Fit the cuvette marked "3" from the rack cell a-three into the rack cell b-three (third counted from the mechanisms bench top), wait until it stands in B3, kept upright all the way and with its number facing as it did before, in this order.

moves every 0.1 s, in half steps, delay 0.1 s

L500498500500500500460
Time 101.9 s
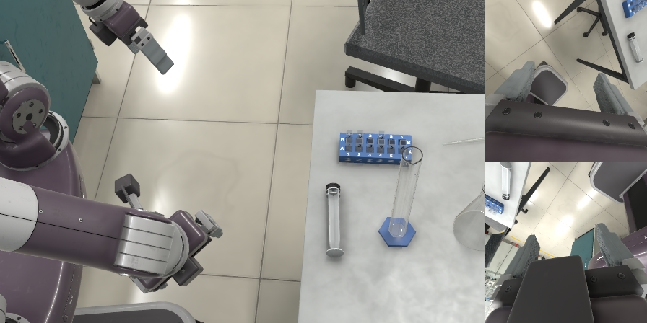C556 R456704348503592539423527442094e398611319 L435711448536593497561475425094e381611409

L511498498500504497460
R499498499 L530496497500510492460
L555494496501516486472
L580492493500522479500
L595492492501528475500
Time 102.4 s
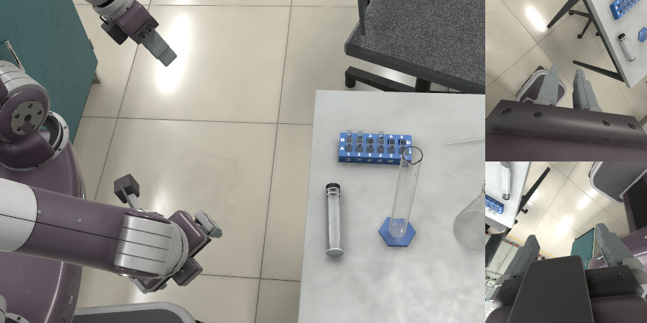C556 R456704348503592539423527442094e398611319 L443710448542591494553471420026e383611412

L601492493504528472500
R500500500 L604492490506526471500
L607492487507524469500
L608496486509524471500e558520531
L607500485511522471500e561522529
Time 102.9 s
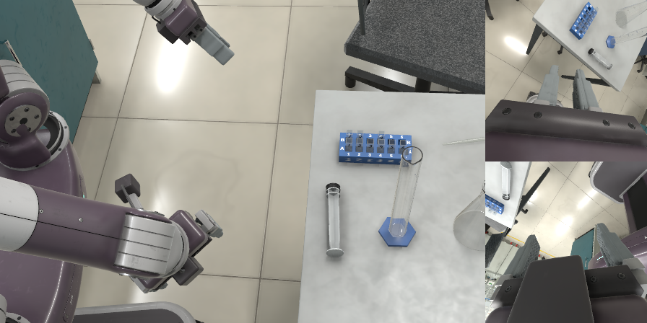C556 R456704348503592539423527442094e398611319 L470709446559579486525466409026e395615422

L610504482514520471500e561530523
Re500500500 L609510480517518471500e559542515
L603516477518518473500
L601522474520516474500
L596534473520512477500
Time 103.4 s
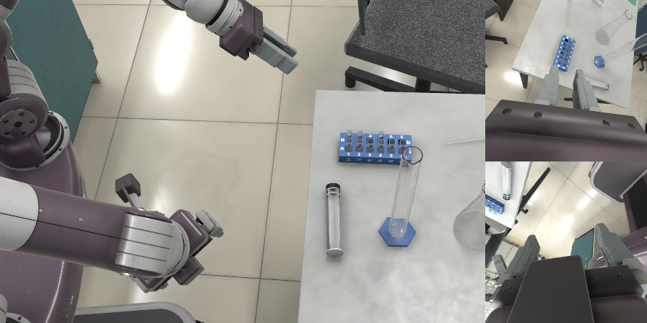C556 R456704348503592539423527442094e398611319 L499713441573567485501477403026e412623427

L591542470521510478500
L584552465522508483500
L576560464522508486500
L557560471519504491500
L539550478512502495500
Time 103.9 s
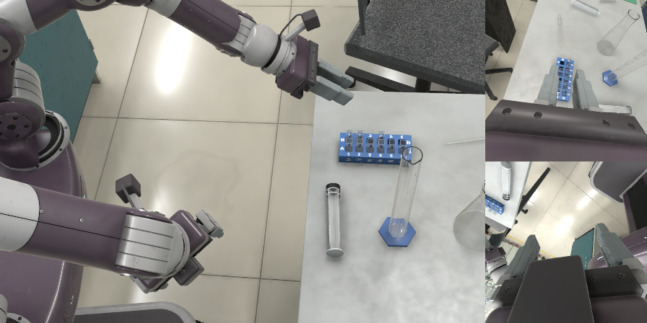C556 R456704348503592539423527442094e398611319 L522727433580559489489496401026e428641426

L522532488
hold
hold
hold
L499498499501500499500
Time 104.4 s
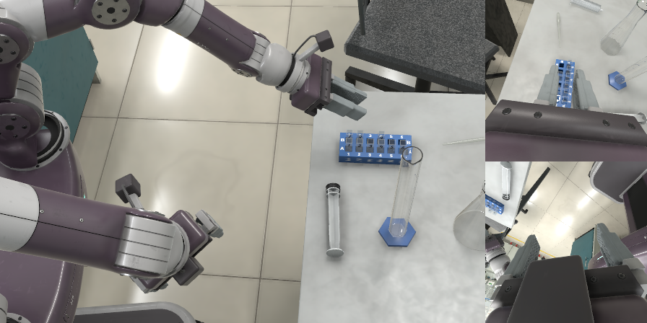C556 R456704348503592539423527442094e398611319 L526733431581558491489499401026e433649425

hold
L500502497
L505518493
L513538488
L519558483
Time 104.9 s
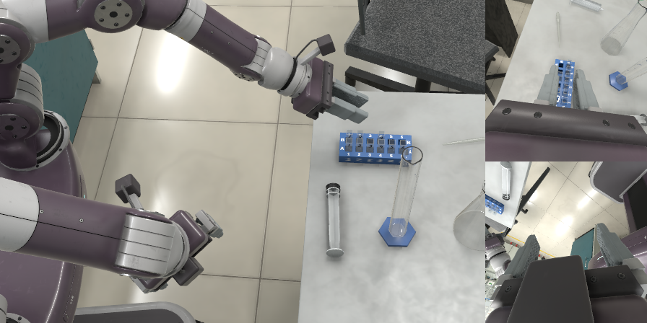C556 R456704348503592539423527442094e398611319 L527736430581558491489500401026e434650424

L522564480
L519560485
L515548489
L510536496
L506524497
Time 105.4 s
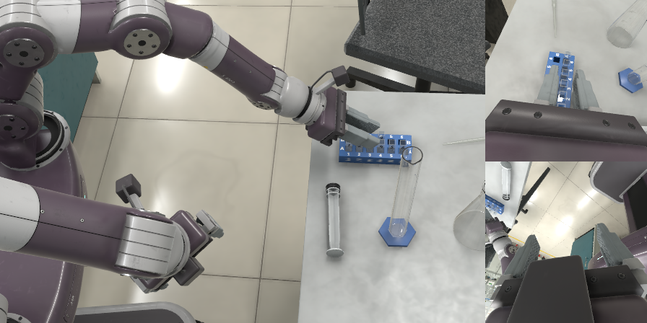C556 R456704348503592539423527442094e398611319 L533751426581558491489500401026e441663423

L503510500
L500502500500502500500
hold
hold
L497498500500500500483
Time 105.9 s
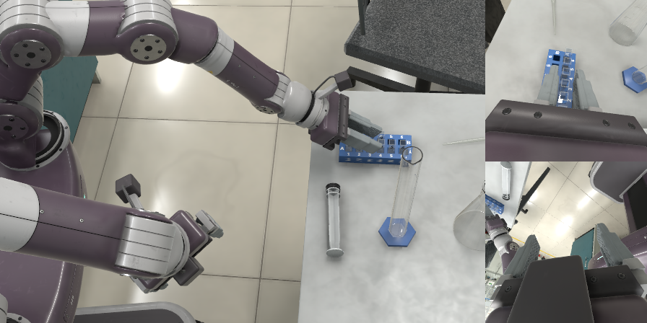C556 R456704348503592539423527442094e398611319 L534754426581558490488500401026e443667424

hold
hold
L499498499
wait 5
L496496498
hold
hold
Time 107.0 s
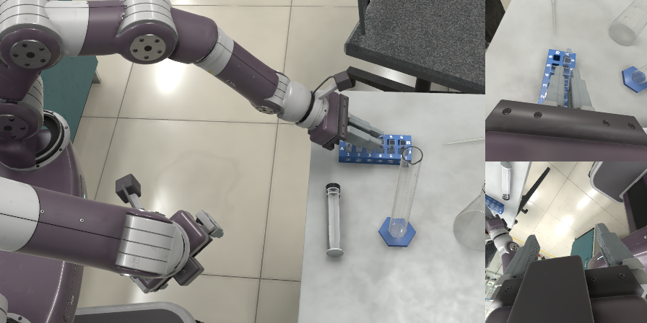C556 R456704348503592539423527442094e398611319 L533754426581558490488500401012e443667423

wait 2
L500496500
L500490500
L497486500
L497480500
L497478500
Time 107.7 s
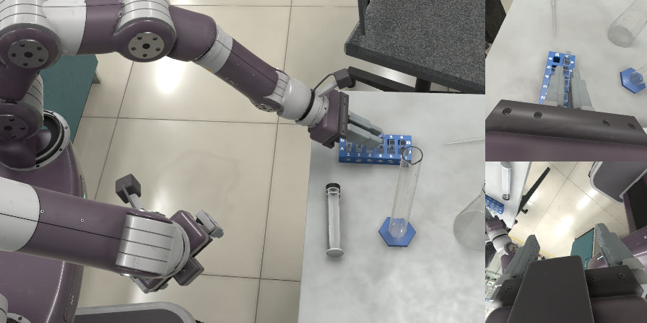C556 R456704348503592539423527442094e398611319 L533752426581558490488500401012e442665423

L499474499
L499476501
L498484510
L502490520
L502498523
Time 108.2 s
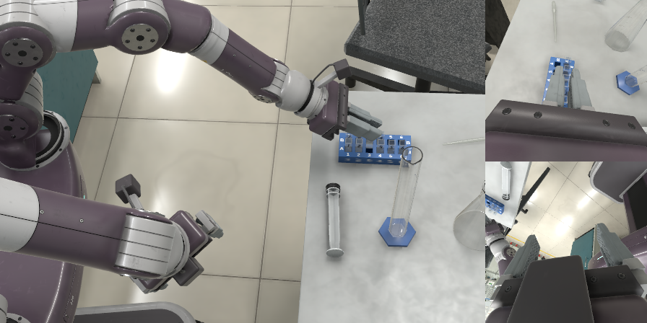C556 R456704348503592539423527442094e398611319 L533747428581558490488500401012e441661424

L502506520
L499506511
L498500504
hold
hold
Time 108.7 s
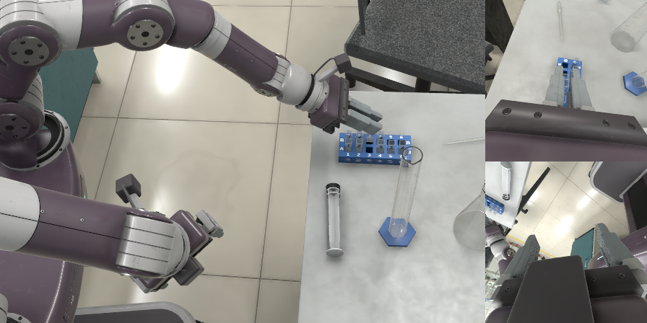C556 R456704348503592539423527442094e398611319 L534748431581558490488500401012e442662426

L499502499
L499508499
L499510499
L499508499
hold
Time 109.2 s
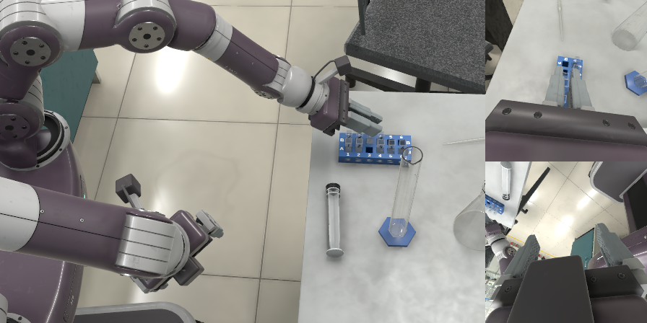C556 R456704348503592539423527442094e398611319 L534750431581558490488500401012e443663426

hold
hold
L497506500
L497514500
L497516500
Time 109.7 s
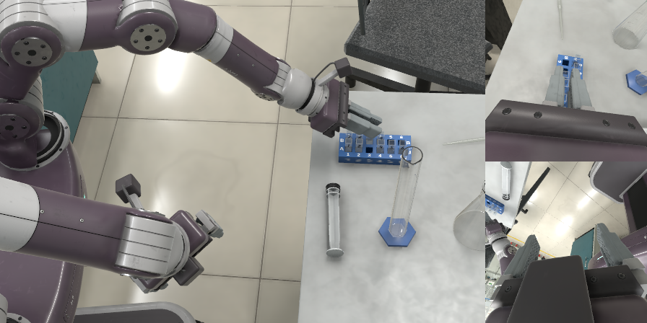C556 R456704348503592539423527442094e398611319 L534751431581558490488500401012e443664426

L499512499
hold
hold
hold
L497498500500500500515
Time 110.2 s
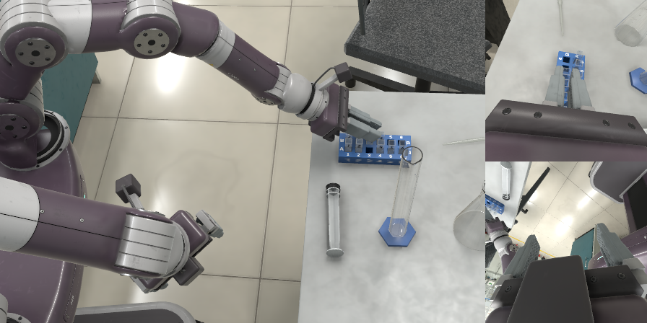C556 R456704348503592539423527442094e398611319 L534754431581558490488500401012e443667426

L499498501500500500514
hold
hold
L496492498
L496484498
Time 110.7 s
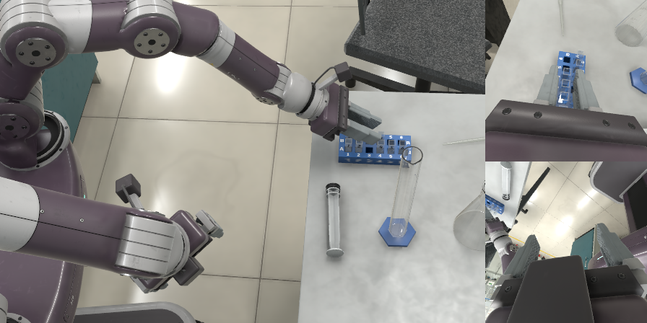C556 R456704348503592539423527442094e398611319 L534754431581558490488500401026e444667426

L487466501
L473446503
L457430503
L446426506
L446436506500500500500
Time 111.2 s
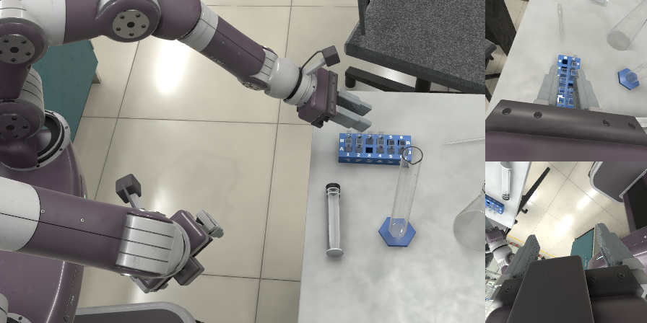C556 R456704348502592539423527441094e398611319 L527741432581558490488500401026e438657426

L457454503
L476474503
L490490501
hold
hold
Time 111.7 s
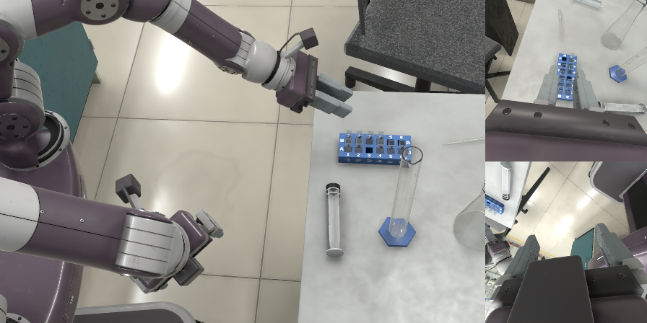C556 R456704348503592539423527441094e399611319 L520733433581558490488500401026e430647426

hold
hold
hold
hold
hold
hold
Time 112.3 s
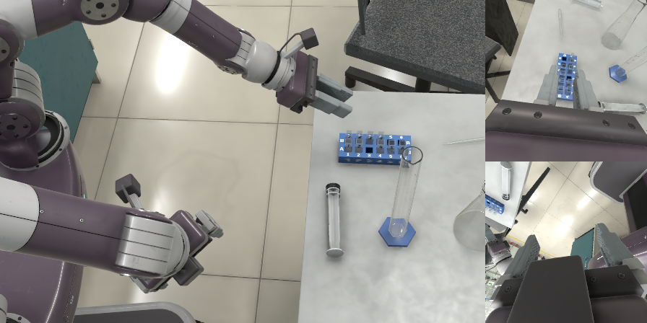C556 R456704348503592539423527441094e398611319 L520733433581558490488500401026e430647426

hold
hold
hold
hold
hold
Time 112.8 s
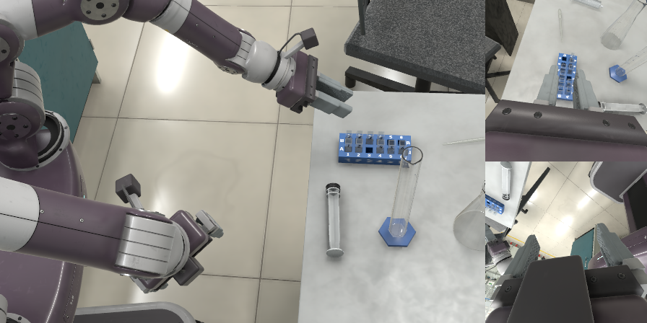C556 R456704348503592539423527442094e398611319 L520733433581558490488500401026e430647426

done
